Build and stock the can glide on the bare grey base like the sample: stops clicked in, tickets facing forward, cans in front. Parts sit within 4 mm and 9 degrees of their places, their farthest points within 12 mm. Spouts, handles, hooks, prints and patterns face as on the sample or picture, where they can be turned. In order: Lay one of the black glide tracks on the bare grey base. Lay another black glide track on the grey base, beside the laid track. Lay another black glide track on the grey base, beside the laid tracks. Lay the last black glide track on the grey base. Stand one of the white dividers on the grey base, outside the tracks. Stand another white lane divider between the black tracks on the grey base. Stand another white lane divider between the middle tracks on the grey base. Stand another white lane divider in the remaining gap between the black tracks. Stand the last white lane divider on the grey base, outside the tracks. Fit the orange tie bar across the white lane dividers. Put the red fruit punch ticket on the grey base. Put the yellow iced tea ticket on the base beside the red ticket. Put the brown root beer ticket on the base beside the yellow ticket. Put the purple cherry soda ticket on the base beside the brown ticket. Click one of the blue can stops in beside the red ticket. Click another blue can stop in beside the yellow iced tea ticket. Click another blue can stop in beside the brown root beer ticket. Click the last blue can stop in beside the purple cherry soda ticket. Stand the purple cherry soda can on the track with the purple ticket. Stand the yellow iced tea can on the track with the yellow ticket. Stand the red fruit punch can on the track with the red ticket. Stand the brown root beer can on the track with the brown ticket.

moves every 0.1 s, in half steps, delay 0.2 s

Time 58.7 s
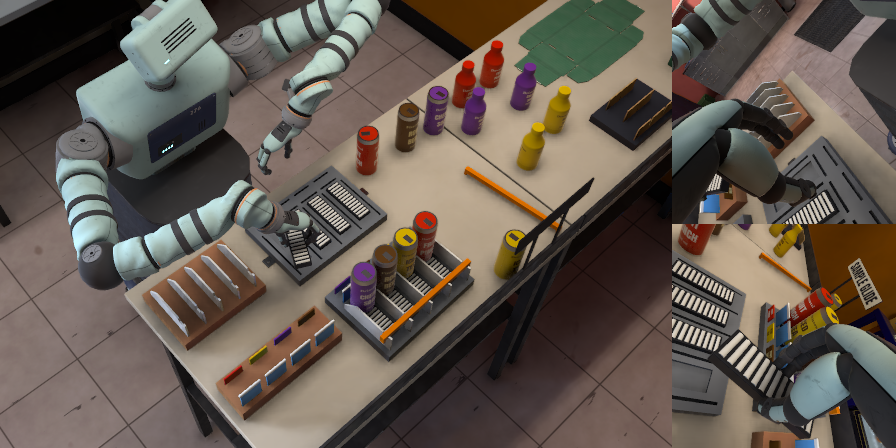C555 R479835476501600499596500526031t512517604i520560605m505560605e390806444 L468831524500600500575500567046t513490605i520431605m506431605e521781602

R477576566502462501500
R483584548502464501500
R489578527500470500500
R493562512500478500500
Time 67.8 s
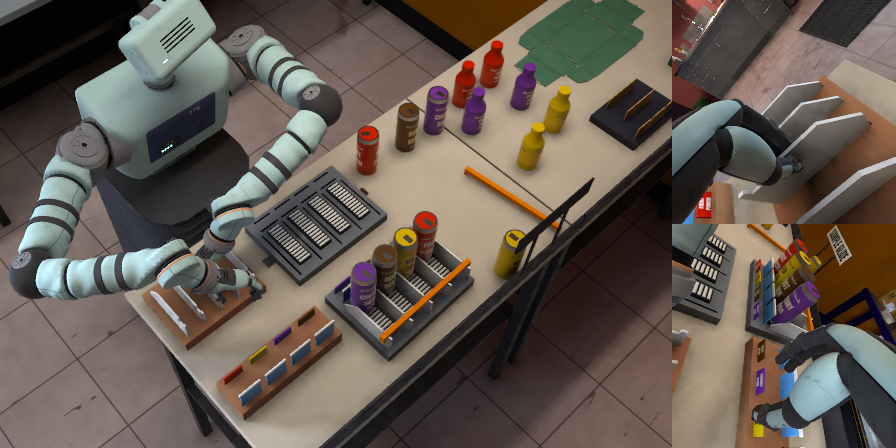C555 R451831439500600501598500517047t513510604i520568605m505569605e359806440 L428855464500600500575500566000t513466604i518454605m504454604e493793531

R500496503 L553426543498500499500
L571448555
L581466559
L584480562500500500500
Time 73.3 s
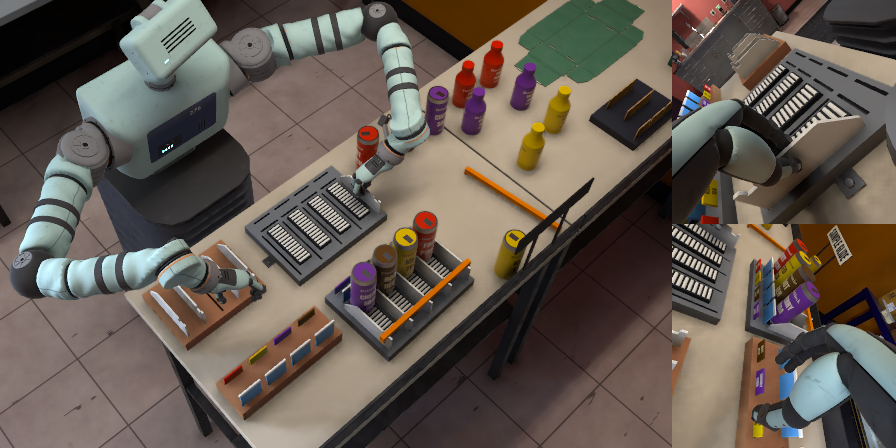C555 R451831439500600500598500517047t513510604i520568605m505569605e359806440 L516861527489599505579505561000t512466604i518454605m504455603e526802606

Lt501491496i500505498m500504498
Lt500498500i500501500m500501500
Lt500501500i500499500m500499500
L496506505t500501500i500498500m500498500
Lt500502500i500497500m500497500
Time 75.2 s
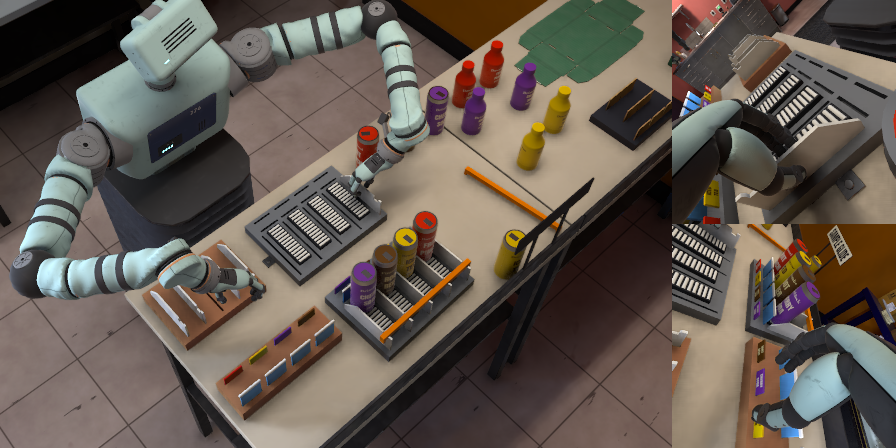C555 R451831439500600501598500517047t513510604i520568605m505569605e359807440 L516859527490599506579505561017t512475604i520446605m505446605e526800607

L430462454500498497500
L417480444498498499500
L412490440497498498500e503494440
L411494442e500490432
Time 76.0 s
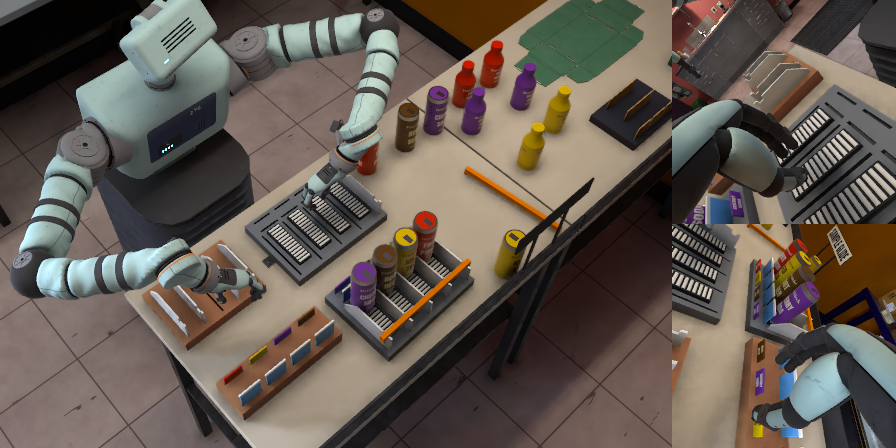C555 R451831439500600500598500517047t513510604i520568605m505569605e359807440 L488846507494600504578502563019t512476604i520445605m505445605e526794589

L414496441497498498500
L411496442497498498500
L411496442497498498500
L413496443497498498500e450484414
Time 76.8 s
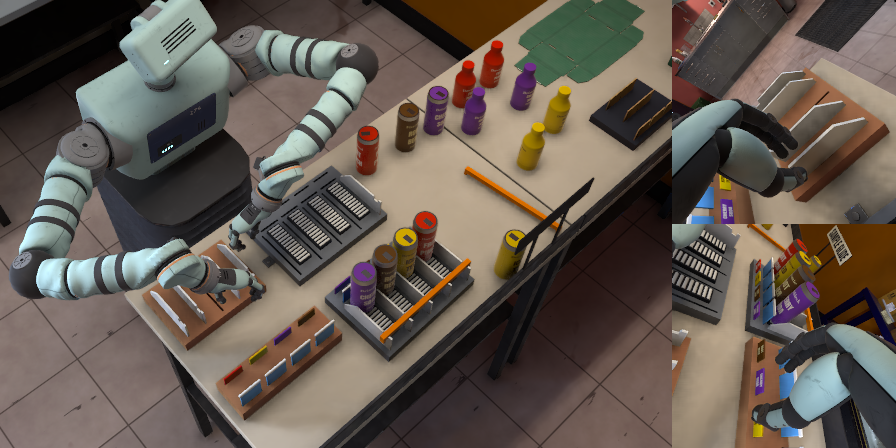C555 R451831439500600500598500517047t513510604i520568605m505569605e359807440 L449846481498600502576500565019t512476604i520445605m505445605e510785552

L467538477496498499500
L486542492
L496542502
L500534503
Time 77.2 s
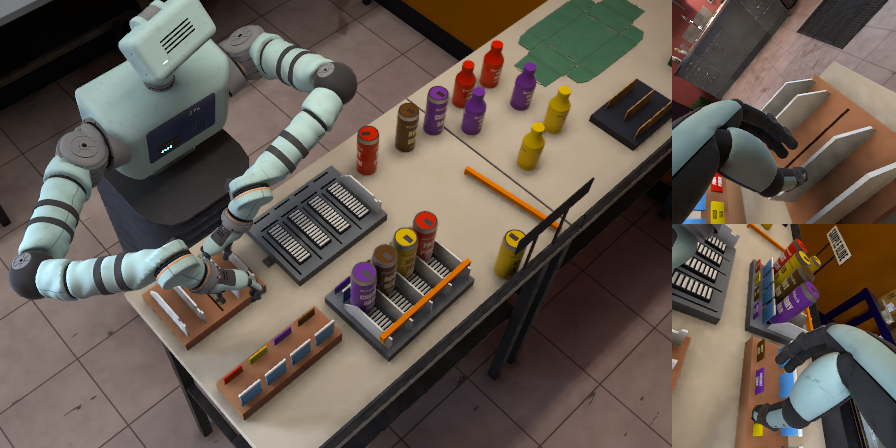C555 R451831439500600501598500518047t513510604i520568605m505569605e359806440 L436851472500600501576499566019t512476604i520445605m505445605e500786540

L500528503
L500514503
L500502503
hold
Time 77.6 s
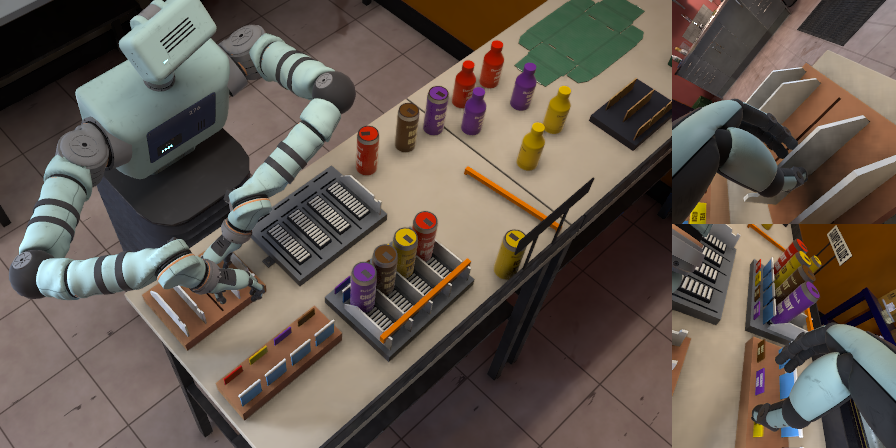C555 R451831439500600501598500518047t513510604i520568605m505569605e359806440 L436859472500600500575500566019t512476604i520445605m505445605e500790537

hold
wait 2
L502498504
hold
L501496506
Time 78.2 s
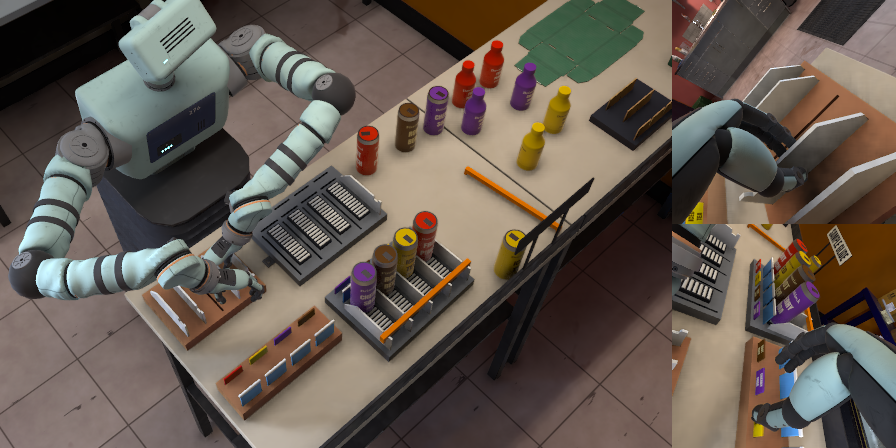C555 R451831439500600501598500517047t513510604i520568605m505569605e359806440 L436861471500600500575500566019t512476604i520445605m505445605e500790537

hold
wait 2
Lt500496501i499503500m498504500
Lt500495500
Lt501494500i499504500m499504500
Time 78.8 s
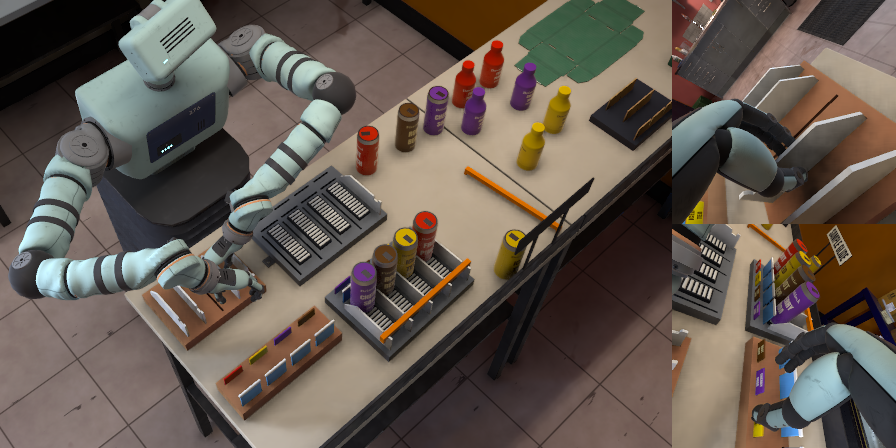C555 R451831439500600501598500517047t513510604i520568605m505569605e359806440 L436861472500600500575500566019t512476604i520445605m505445605e500790538

Lt501492499i499504500m500505499
Lt501492499i499504500m500505499
Lt501492499i499505499m500505499
L500498503t501495499i500506499m500505499
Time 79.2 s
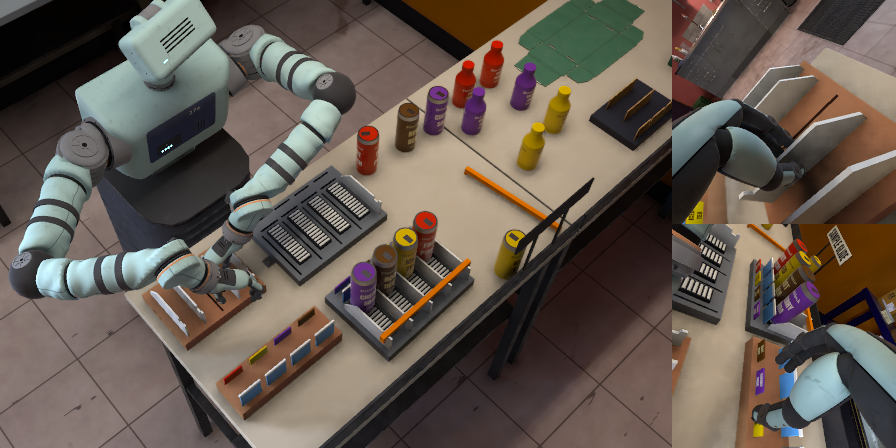C555 R451831439500600501598500517047t513510604i520568605m505569605e359806440 L436861472500600500575500566008t513470604i518449605m503450605e500790538

Lt501492498i500506498m500506498
Lt501489497i500507498
Lt501488496i499508497m501507497
Lt501486495
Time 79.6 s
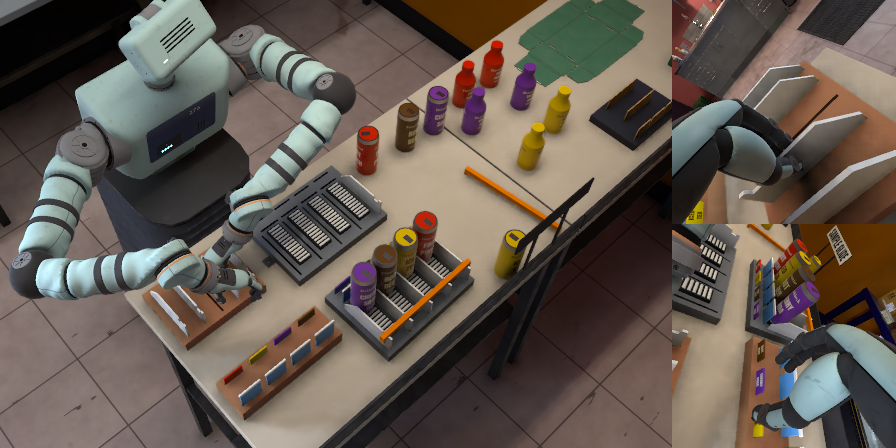C555 R451831439500600501598500517047t513510604i520568605m505569605e359806440 L436861472500600500575500566000t514466604i518453605m503453604e500790538

Lt501486494m501507496
L500494503t500485494m500507496
L500480503
L500460503
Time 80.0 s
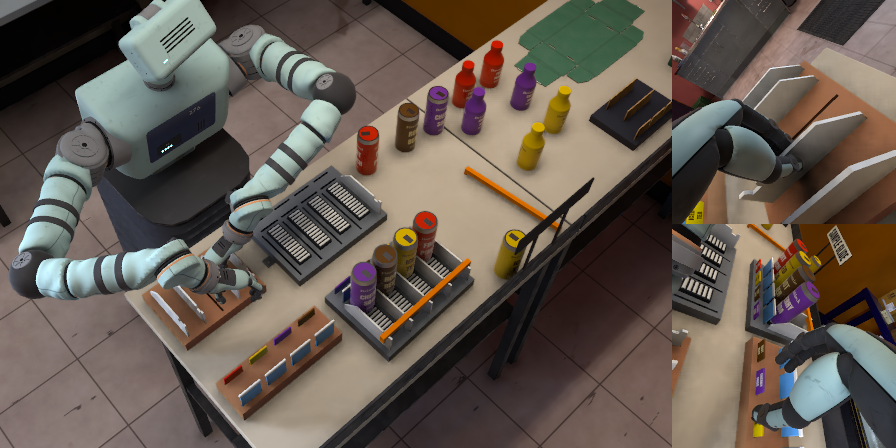C555 R451831439500600501598500517047t513510604i520568605m505569605e359806440 L436861472500600500575500566000t514466604i518454605m504454604e500790538

L505432509e505472516
Re506502499 L517410518e511460531
L541414532498500499500
L565434547
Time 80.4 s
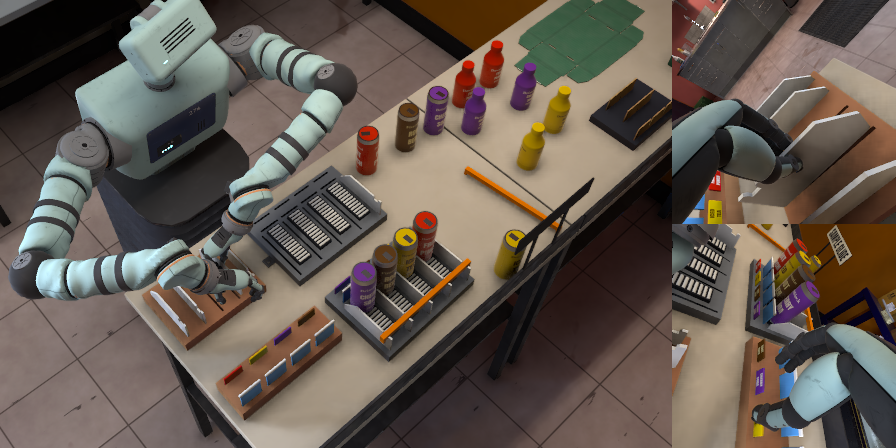C555 R451831439500600501598500517047t513510604i520568605m505569605e359806440 L437852472500600500575500566000t513466604i518454605m504454604e500786540

L582460558498500499500
L591480562
L592492563e551514582
L590500564500502497500e544516584
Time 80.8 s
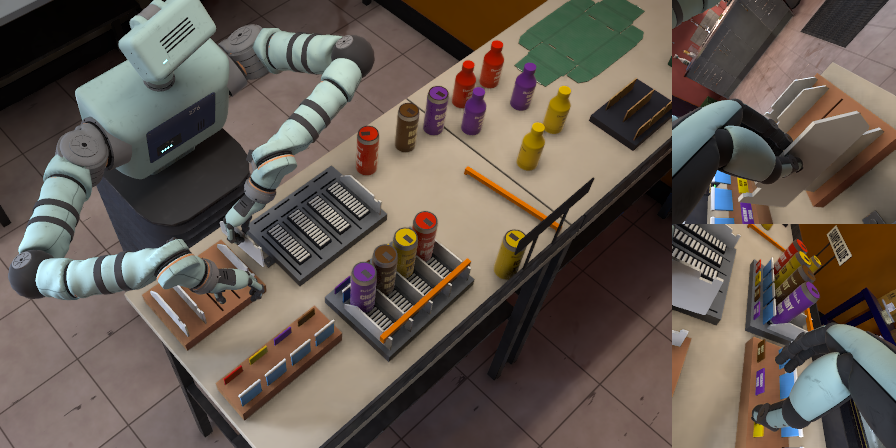C555 R451831439500600501598500518047t513510604i520568605m505569605e359806440 L450838481501600498575501566000t513466604i518454605m504454604e510781554

L590508564e541526584
L591512565501500498500e534526587
L591512565500500497500
L592514563
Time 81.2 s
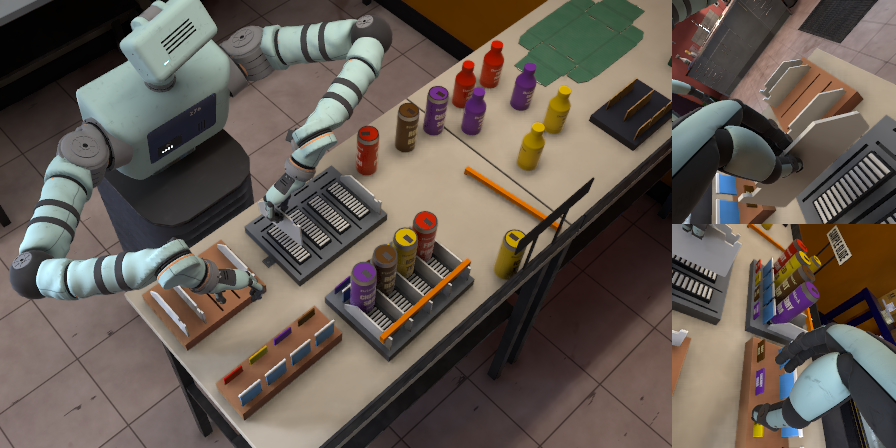C555 R451831439500600501598500517047t513510604i520568605m505569605e359807440 L470838494502600497576501565000t513466604i518454605m504454604e520784574

L592516563
L589520561501500498500
L577530554500500497500
L561538545
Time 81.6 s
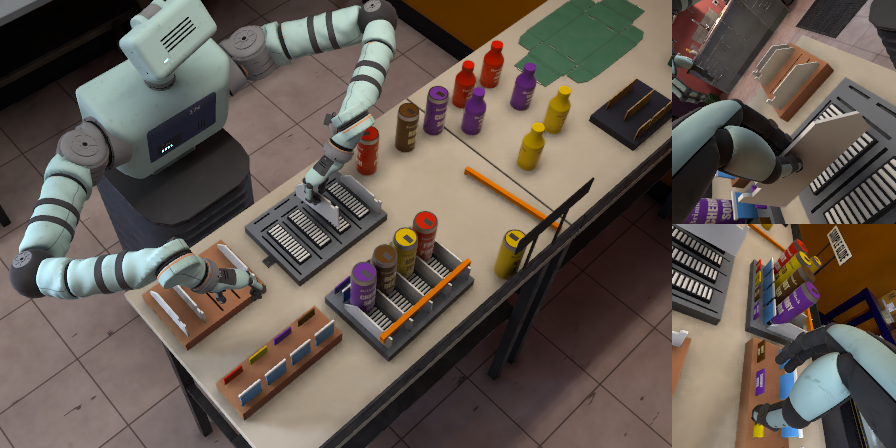C555 R451831439500600501598500518047t513510604i520568605m505569605e359806440 L493842510503600496576501565000t513466604i518454605m504454604e525790594

L536538528e500510520
L516532512e502506501
L503518502
hold
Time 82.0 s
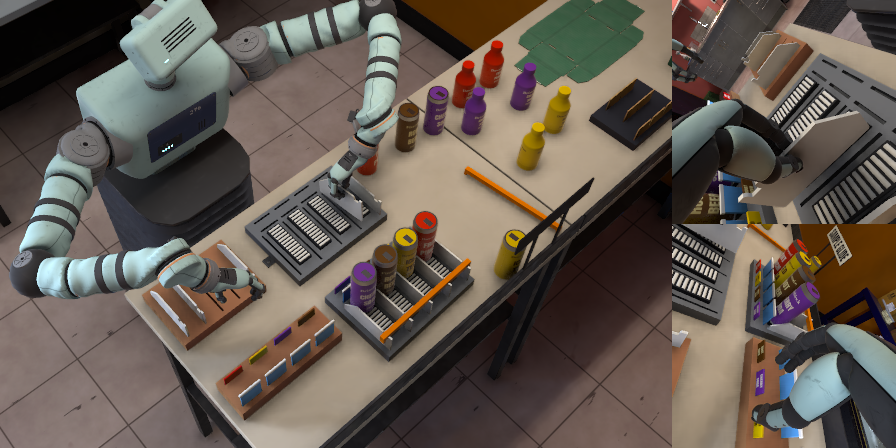C555 R451831439500600500598500517047t513510604i520568605m505569605e359807440 L504850517503600495576501565000t513466604i518454605m504454604e525794604

hold
hold
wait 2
L497496500
hold
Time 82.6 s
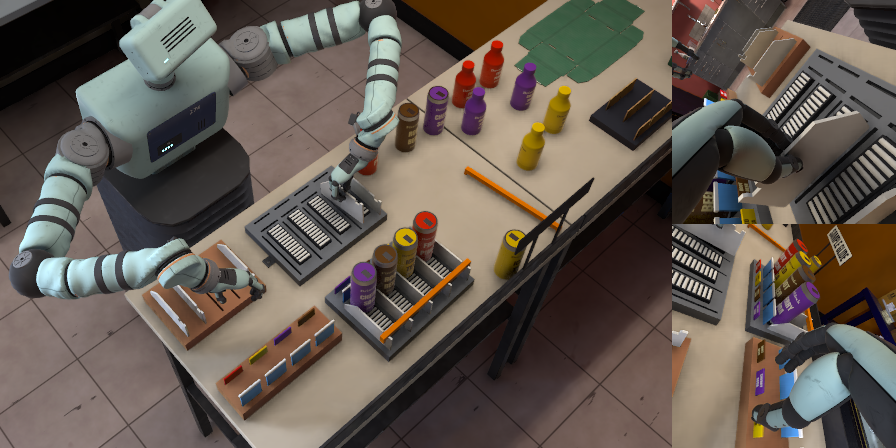C555 R451831439500600500598500517047t513510604i520568605m505569605e359806440 L505852517504600496576500565000t513466604i518454605m504454604e525795604

L497496500
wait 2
L499498502
L499502502502504501500
L499506502503510502500
L499508502503510502500
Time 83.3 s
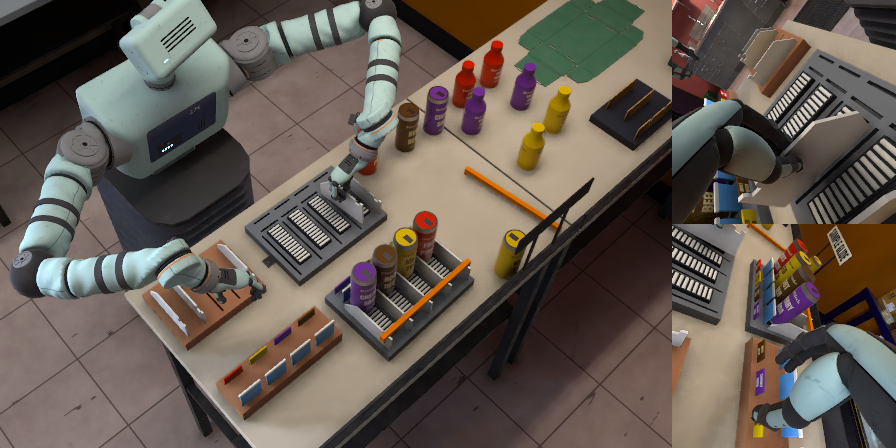C555 R451831439500600500598500517047t513510604i520568605m505569605e359806440 L504852517504600496576500565000t513466604i518454605m504454604e525795604

L499508502
L498508503501500498500
L498508503
L498506503502500501500
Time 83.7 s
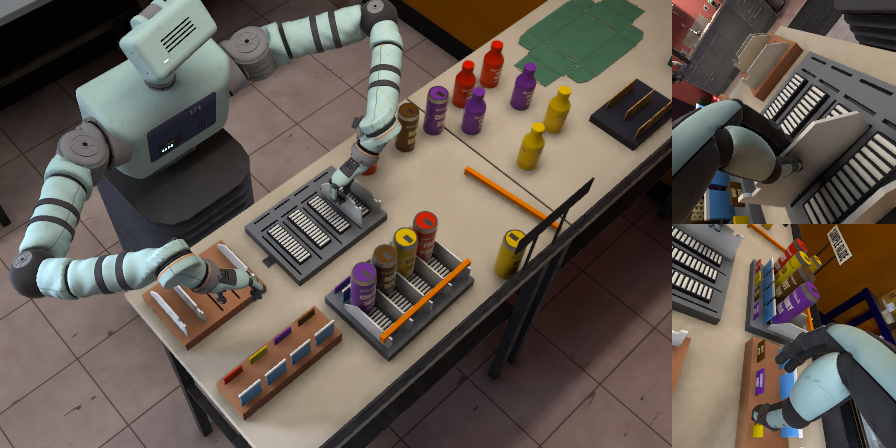C555 R451831439500600501598500517047t513510604i520568605m505569605e359806440 L505854517502600498579500561000t513466604i518454605m504454604e526796602

L496504505506500505500
L496506505510500507500
L495506504511500511500
L495506504510500510500
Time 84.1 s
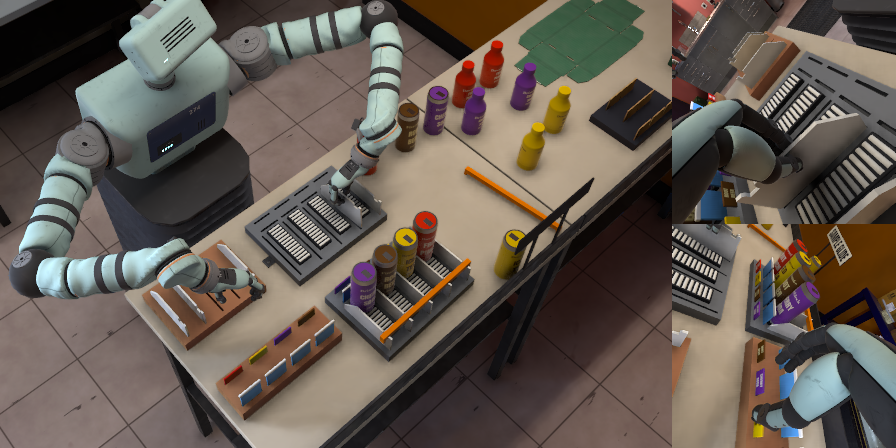C555 R451831439500600500598500517047t513510604i520568605m505569605e359806440 L504856518500600501579499561000t513466604i518454605m504454604e526797601

L496510505506500505500
L496510505503500502500
L496510505
L498512503
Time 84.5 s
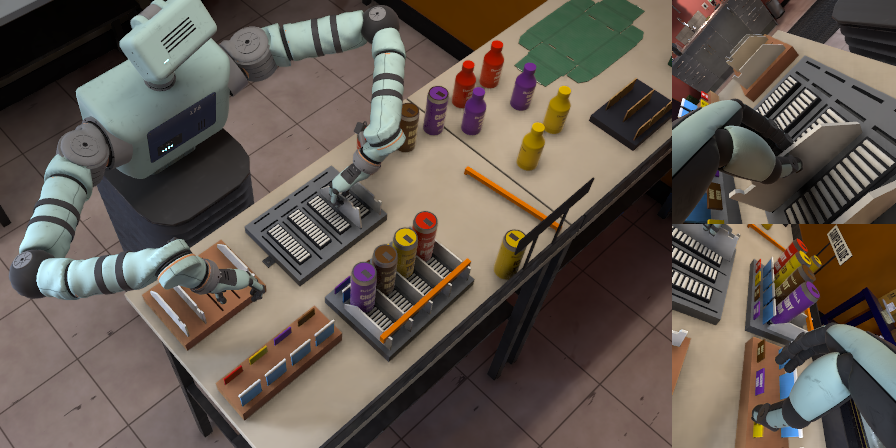C555 R451831439500600501598500517047t513510604i520568605m505569605e359806440 L504858518494600507579500561000t513466604i518454605m504455603e527798599

L499514502t501488495
L499512502
L499512502
L499510502498500499500t502487495
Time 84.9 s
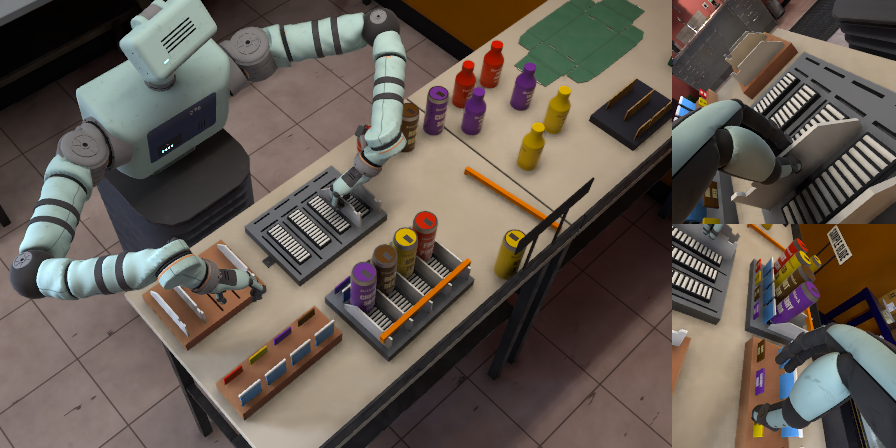C555 R451831439500600501598500517047t513510604i520568605m505569605e359806440 L504860517494600507579500561000t512466604i518454605m504455603e527799598

L498506503
hold
hold
Lt501489496i500506498m500505498
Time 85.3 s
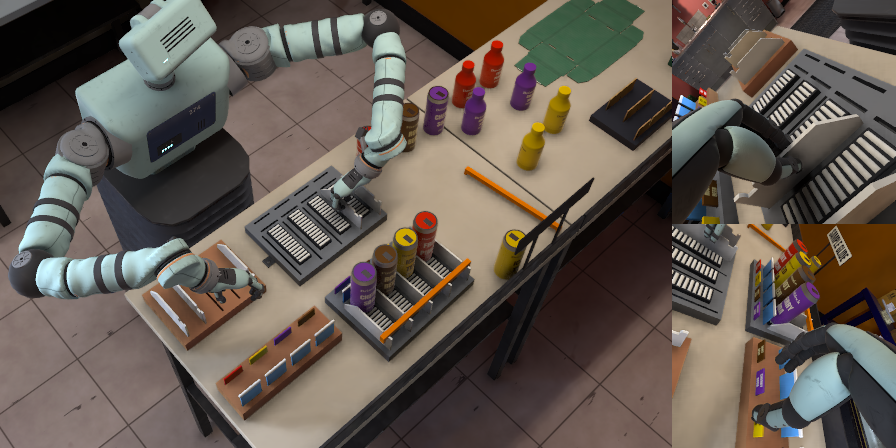C555 R451831439500600500598500517047t513510604i520568605m505569605e359806440 L504861517495600506579501561000t512466604i518454605m504455603e527800598

Lt500496499i500502499m500502499
Lt500501500i500499500m500499500
Lt500501500
Lt500502500i500498500m500498500
Lt500502500i500497500m500497500
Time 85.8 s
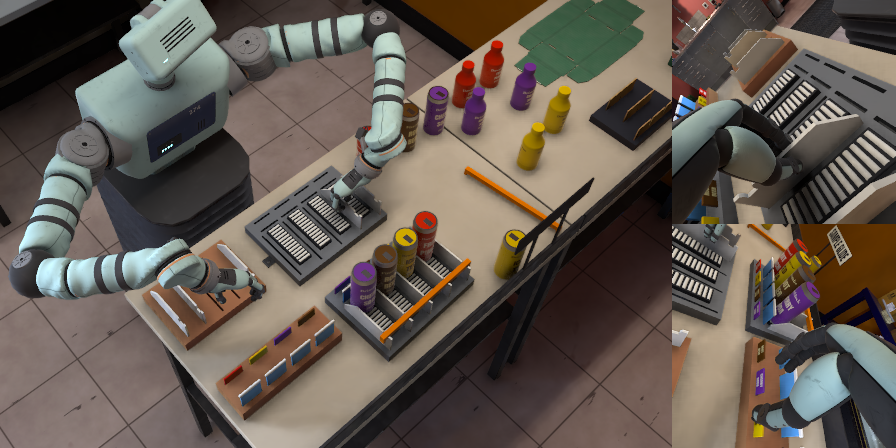C555 R451831439500600501598500517047t513510604i520568605m505569605e359806440 L504861517494600506579501561000t512467604i518454605m503454603e527800597

Lt500504499i499495500m500495500
Lt500504500m500496501
L499498502t500504500i501497500m501497501
Lm501498502
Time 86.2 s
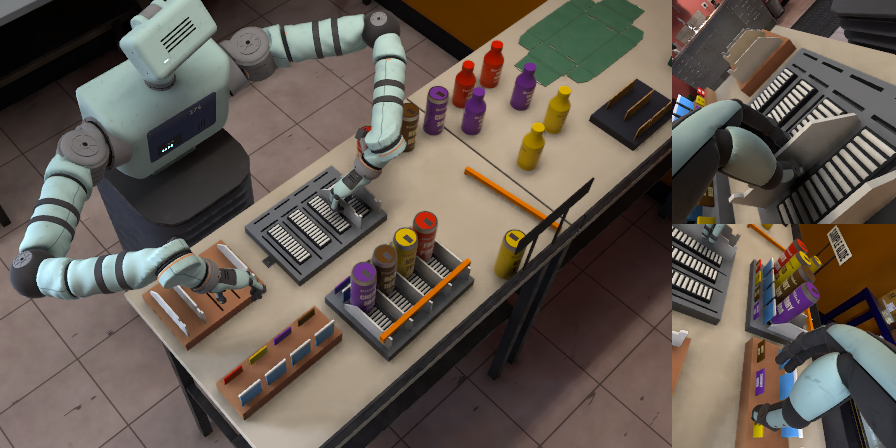C555 R451831439500600501598500517047t513510604i520568605m505569605e359806440 L504862517494600507579500561006t512470604i518451605m503451603e527800597

Li502499500
Lt501501500i502499501m501499501
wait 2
L499482502t500503500i500498500m500497500
L497464500498500499500
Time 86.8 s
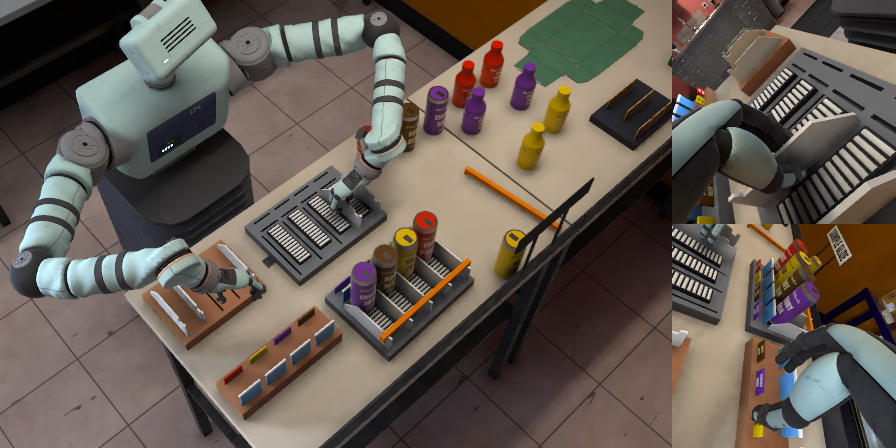C555 R451831439500600500598500517047t513510604i520568605m505569605e359806440 L504862517494600507579500561014t513474604i520447605m505448605e527800598

L491448498m500498500
L482440491
Re506500499 L457450474498498499500e495474474
L432464458
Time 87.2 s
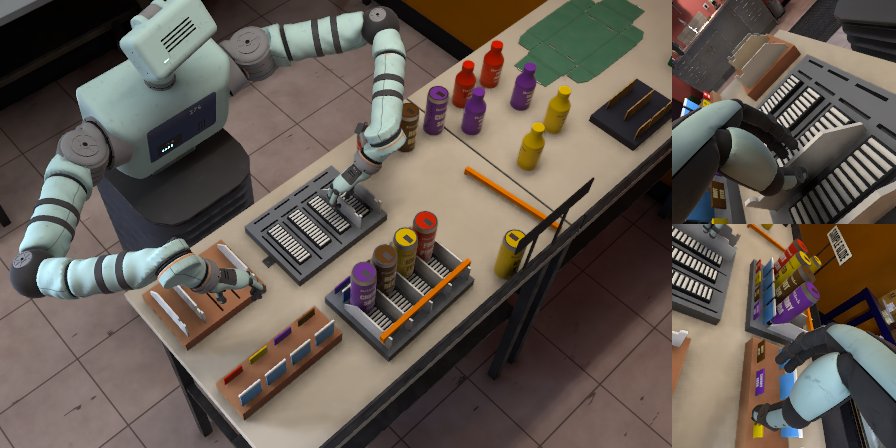C555 R451831439500600500598500517047t513510604i520568605m505569605e359806440 L504855517495600506579501561018t513476604i520445605m505445605e527798598

L418480449498498499500
L412490447497498498500
L412494447497498498500e490488427
L413496449497498498500e481482423
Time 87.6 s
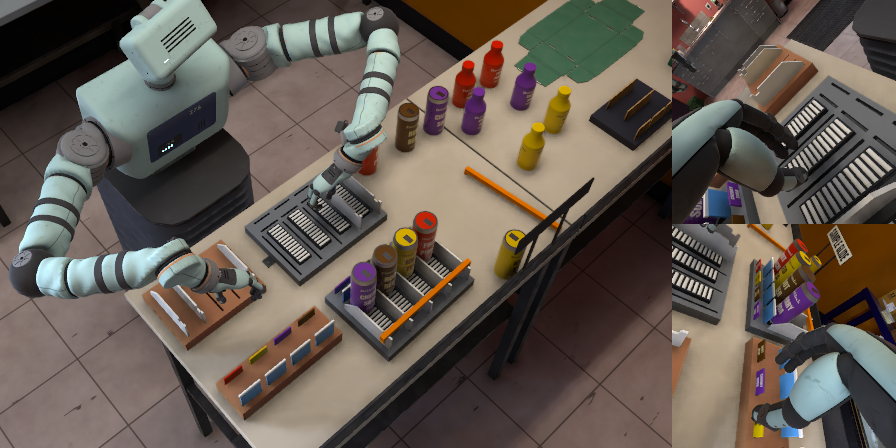C555 R451831439500600500598500517047t513510604i520568605m505569605e359806440 L493848510496600505578500562019t513477604i520445605m505445605e526793590

L413496449496498499500e477482422
L412494447496498499500
L413494446496496499500
L413496446
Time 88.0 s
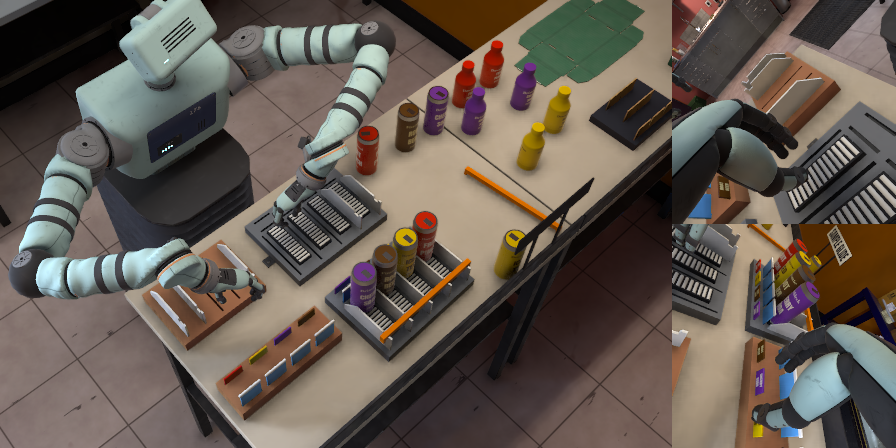C555 R451831439500600500598500517047t513510604i520568605m505569605e359806440 L472847497498600503577499563019t513477604i520445605m505445605e522789573

L418502449496498499500
L426510456e451490429
L446524469496498499500e461498445
L466534482
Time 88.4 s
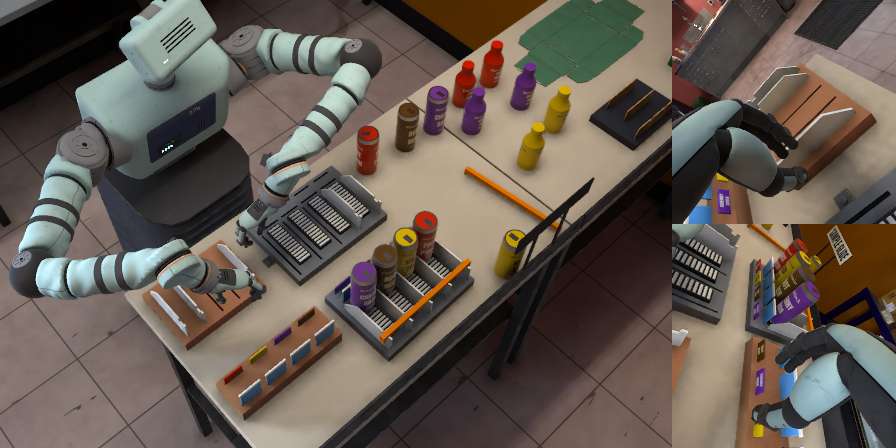C555 R451831439500600501598500517047t513510604i520568605m505569605e359806440 L453847484499600502576499565019t513477604i520445605m505445605e513785556

L485538493
L497540500
L500534503
L500526503
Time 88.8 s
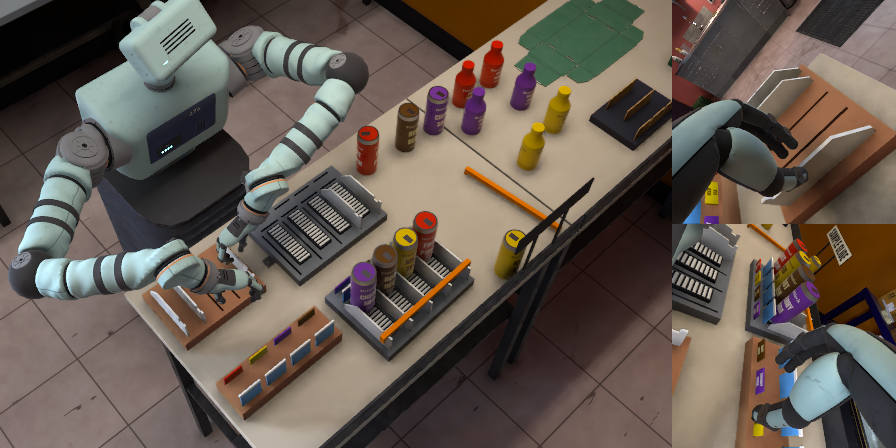C555 R451831439500600501598500517047t513510604i520568605m505569605e359806440 L444854479500600501576500565019t513477604i520445605m505445605e507786547

L500514503
hold
hold
hold
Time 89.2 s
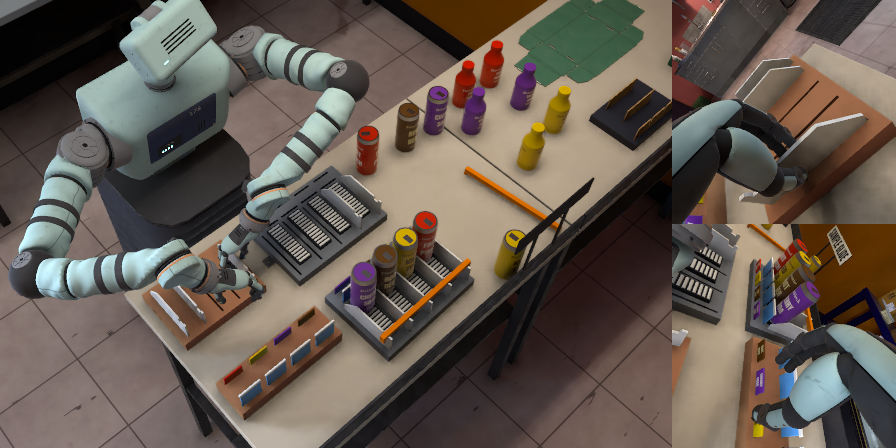C555 R451831439500600501598500517047t513510604i520568605m505569605e359806440 L445861479499600500576500565019t513477604i520445605m505445605e507789545

hold
hold
L502498504
hold
L501496506
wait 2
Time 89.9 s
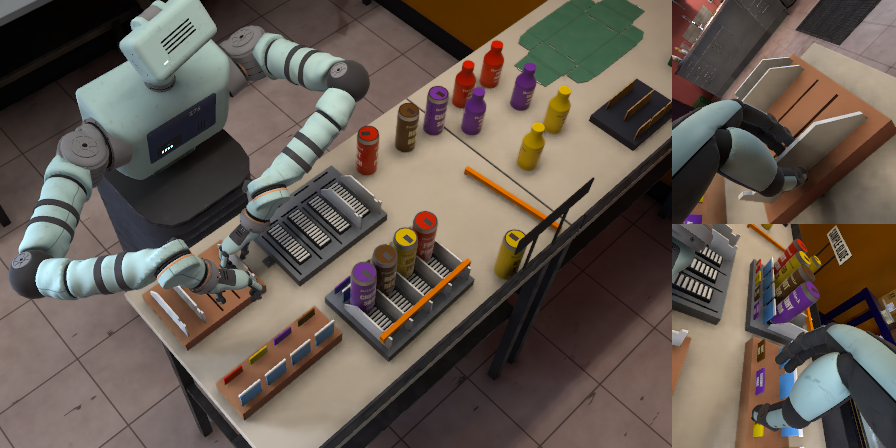C555 R451831439500600501598500517047t513510604i520568605m505569605e359806440 L445861479500600500576500565019t513477604i520445605m505445605e507789545

Lt500495500i498503500m498504500
Lt500494500m498505500
Lt500494500i499504500
Lt501493500i500505500m500506499
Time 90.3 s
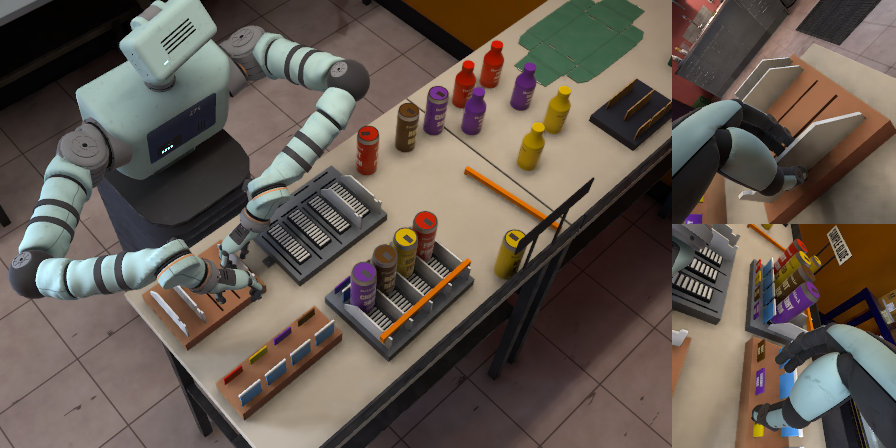C555 R451831439500600501598500517047t513510604i520568605m505569605e359806440 L445861479500600500576500565015t513475604i519446606m504447605e507789546

Lt501492499i500505499m500506498
Lt501492499i499506499m500506498
Lt501493499i499507498m500506498
Lt501490497m501506497
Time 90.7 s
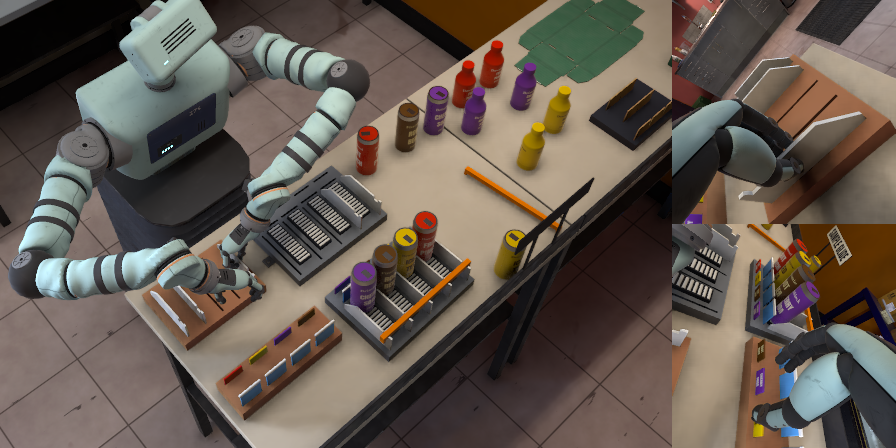C555 R451831439500600501598500517047t513510604i520568605m505569605e359806440 L445861479500600500576500565002t513467604i518452605m503453604e507789546

Lt501488496i500508497m501507497
Lt501487495m501507496
Lt501486494
Lt501485494
L500496503m500507496
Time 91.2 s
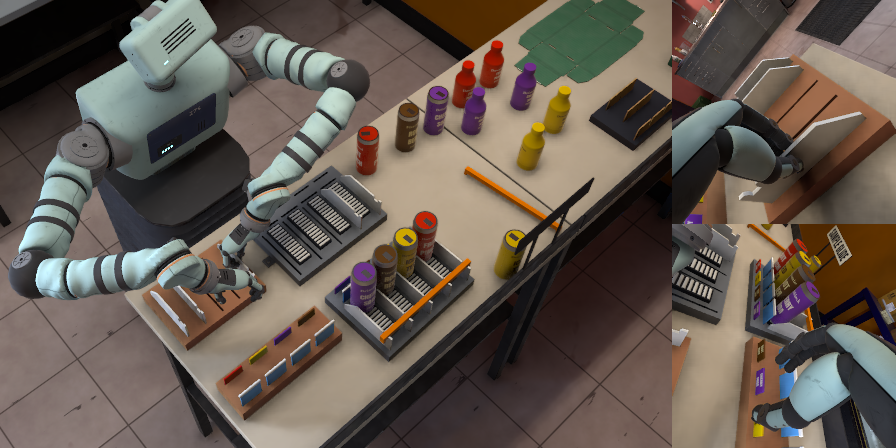C555 R451831439500600501598500517047t513510604i520568605m505569605e359806440 L445861479500600500576500565000t513466605i518454605m504454604e507789546

L500482503
L500464503
L504446505
Re506504499 L513438513498500499500e506472525
L541448529
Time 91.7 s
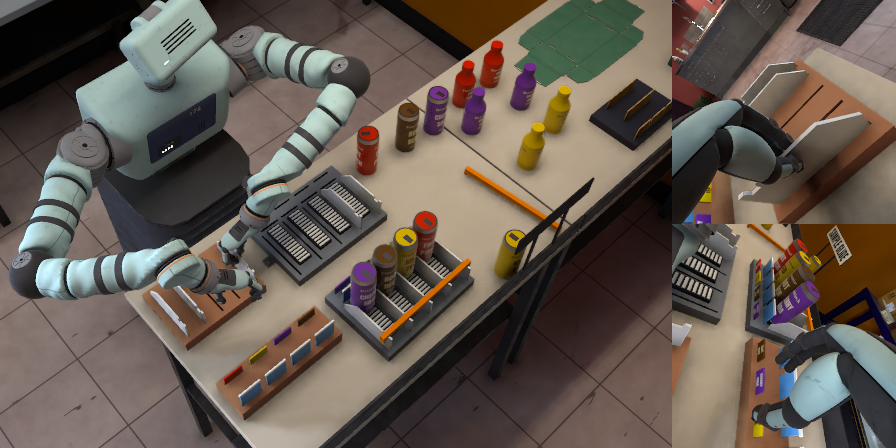C555 R451831439500600501598500517047t513510604i520568605m505569605e359806440 L445856479500600500576500565000t513466604i519454605m504454604e507788547

L567466544500500497500
L584482552500500497500
L591490555498500499500
L591496555498500499500e543520586
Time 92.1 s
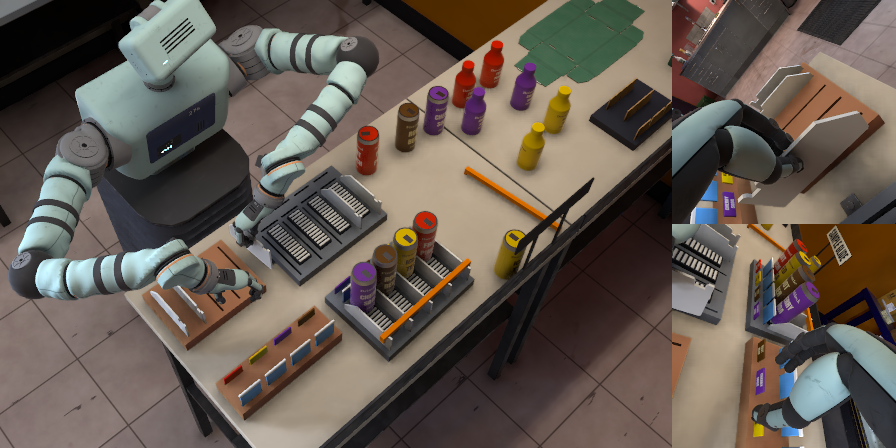C555 R451831439500600501598500517047t513510604i520568605m505569605e359806440 L453847485501600499576500565000t514466604i519454605m504455603e513783557

L589496555500500497500e532516583
L589496555498500496500e527518584
L589498555e521520581
L578508550500500497500e514522564
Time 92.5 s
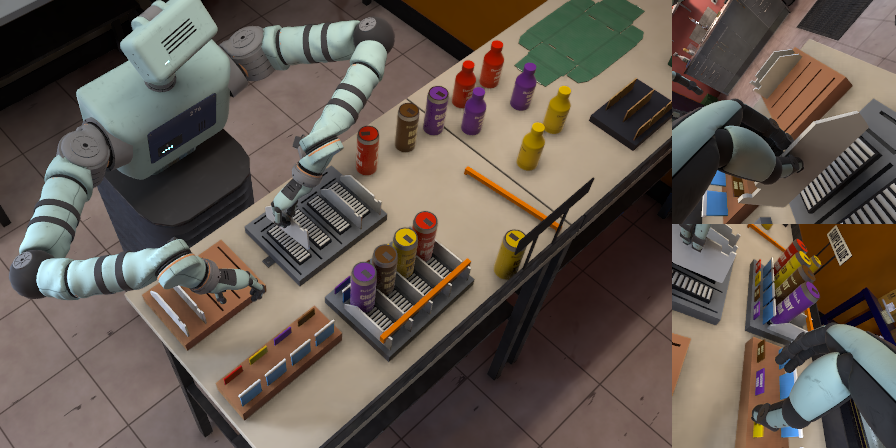C555 R451831439500600501598500517047t513510604i520568605m505569605e359807440 L476845497502600497576500566000t514466604i519454605m504455603e522787576

L565520540e511524549
L540526523e506516525
L514528511
L502516504
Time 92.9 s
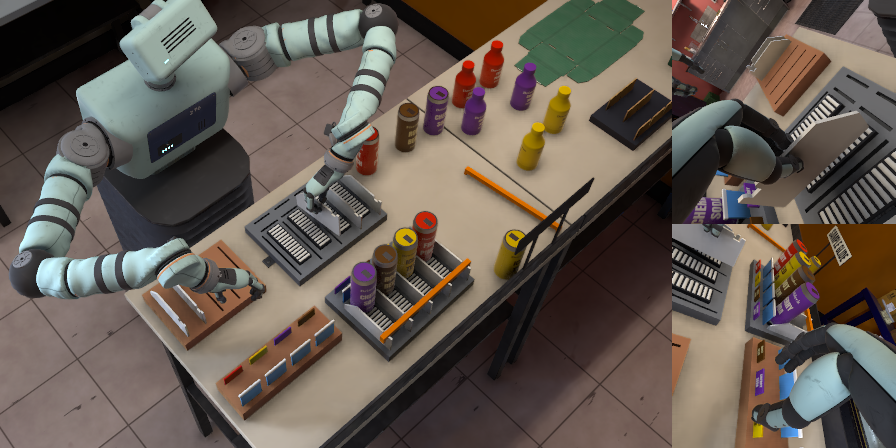C555 R451831439500600500598500517047t513510604i520568605m505569605e359806440 L492848507503600496576500566000t514466604i519454605m504455603e525791592

hold
hold
L499496502498500499500
hold
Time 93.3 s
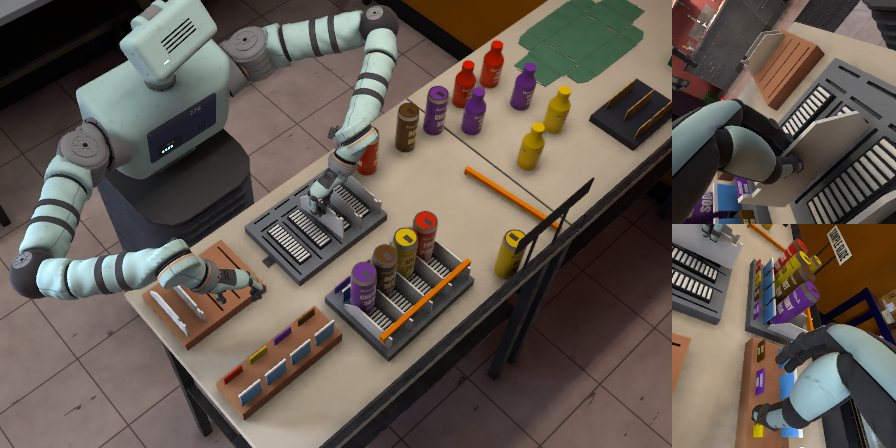C555 R451831439500600501598500517047t513510604i520568605m505569605e359806440 L493852507504600496576500565000t514466604i519454605m504455603e526793593

hold
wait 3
L497498500
hold
hold
